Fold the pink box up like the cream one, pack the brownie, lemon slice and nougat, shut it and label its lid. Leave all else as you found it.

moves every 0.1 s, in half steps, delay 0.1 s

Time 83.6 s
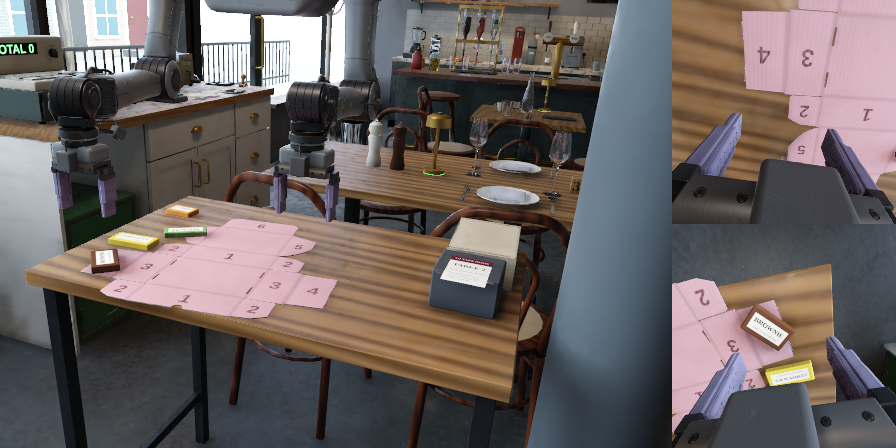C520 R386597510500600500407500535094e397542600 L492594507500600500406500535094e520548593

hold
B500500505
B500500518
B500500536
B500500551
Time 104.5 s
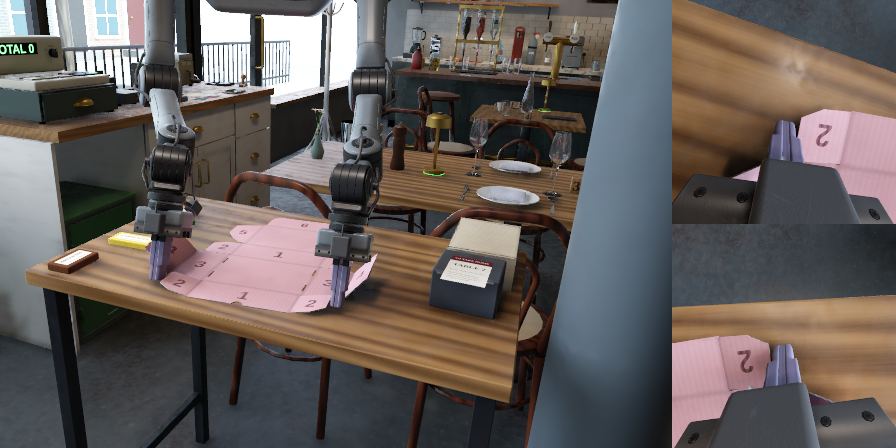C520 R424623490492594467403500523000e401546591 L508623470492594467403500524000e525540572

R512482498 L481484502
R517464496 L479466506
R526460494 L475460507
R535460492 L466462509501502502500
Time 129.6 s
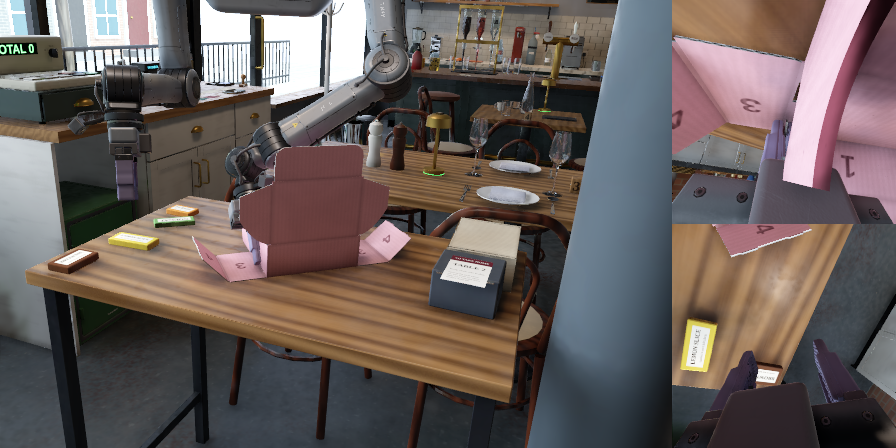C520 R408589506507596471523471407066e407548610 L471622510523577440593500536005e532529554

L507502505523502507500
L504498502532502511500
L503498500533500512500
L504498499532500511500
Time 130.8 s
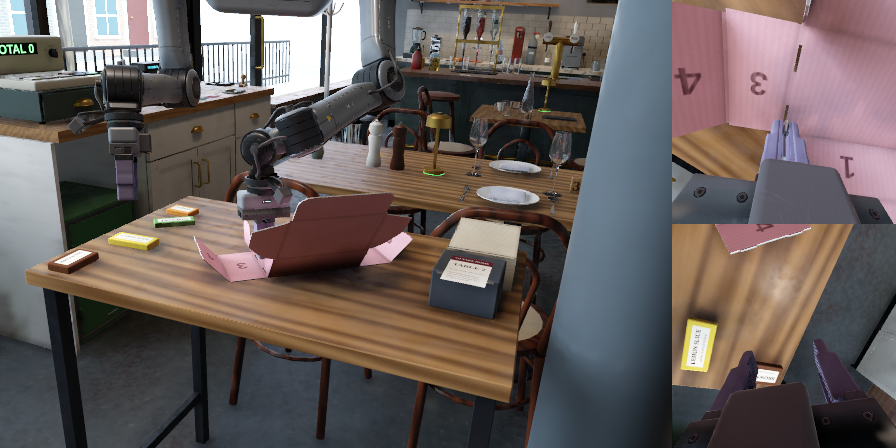C520 R408590506507596471523471407066e407548610 L473616507502600496594500535005e527536564

L498502504
hold
hold
hold
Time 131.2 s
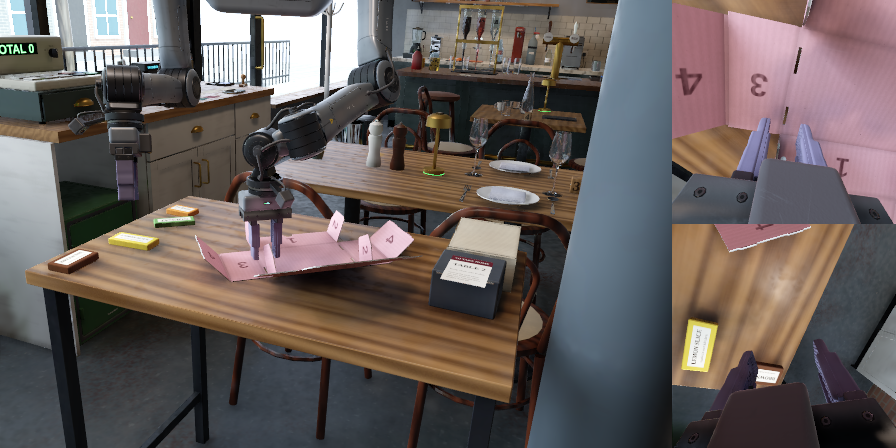C520 R408590507507596472523471407066e407548610 L473617507501600497594500535039e526536565

hold
hold
hold
hold
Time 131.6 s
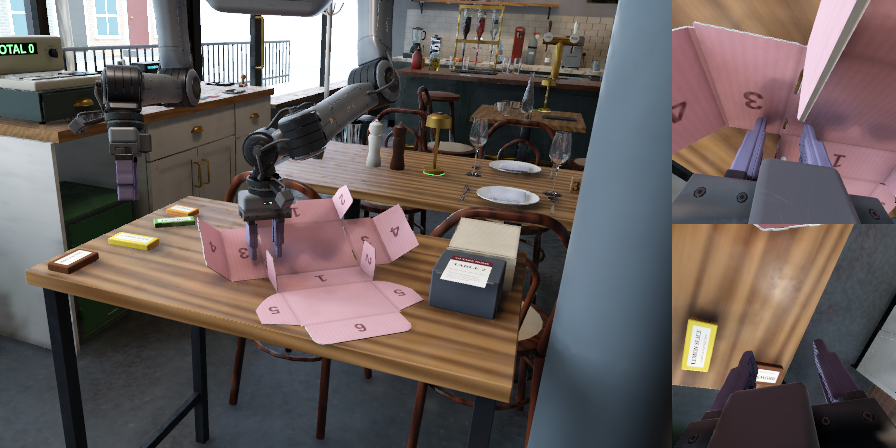C520 R408590507507596472523471407066e407548610 L473617507501600497594500535040e526536564

R500496500 L500496500
R500482500e500482503 L500482500e500482500
R500466500e497464503 L500466500e500464500
R500460500e496456501 L499458498e500456500
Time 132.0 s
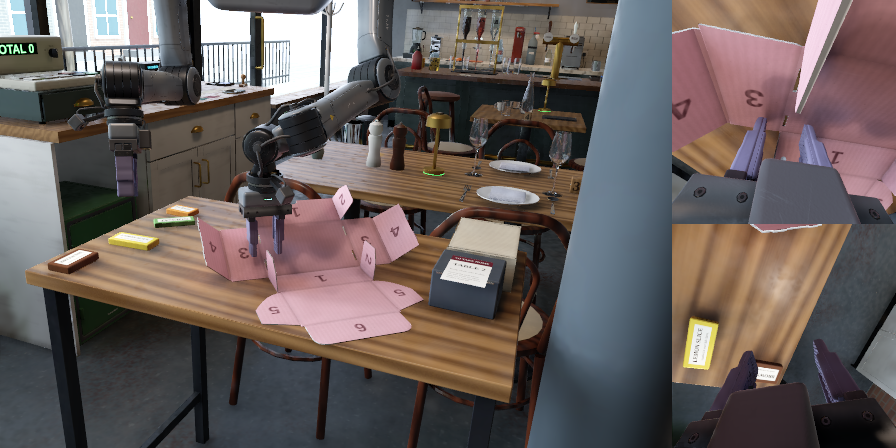C520 R408587507507596472523471407066e408547610 L473614507501600497594500535040e526535565

R500466500e497462500 L500464500e502462499
R500476500e498474501 L501478502e502474499
hold
L500500500
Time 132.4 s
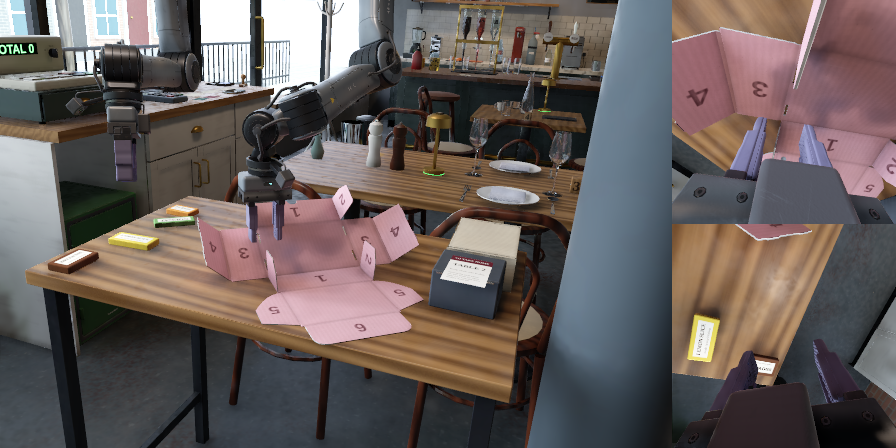C520 R408580507507596472523471407066e407538610 L473607507501600497594500535040e527527564

hold
hold
hold
L498480501
L500458503
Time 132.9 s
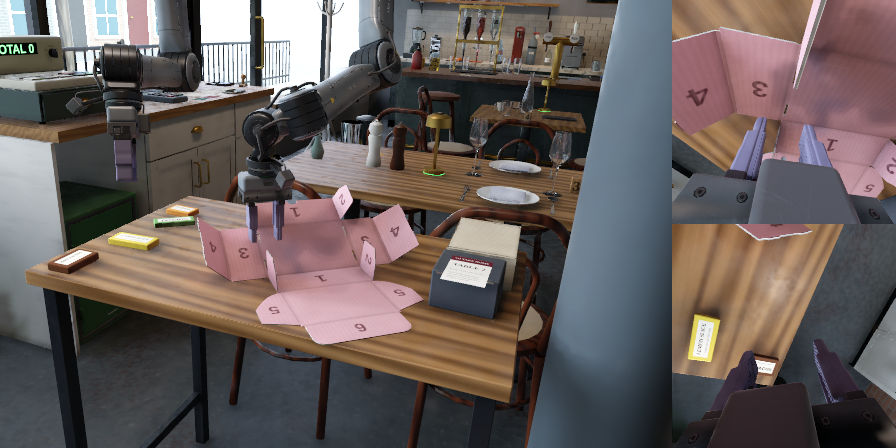C520 R408580507507596472523471407066e407539610 L473607507501600497594500535040e526527565

L498446501e477508513
L498446501500494503500e464516529
L505464503494468515500e490528557
L517482502487440526500e537536578
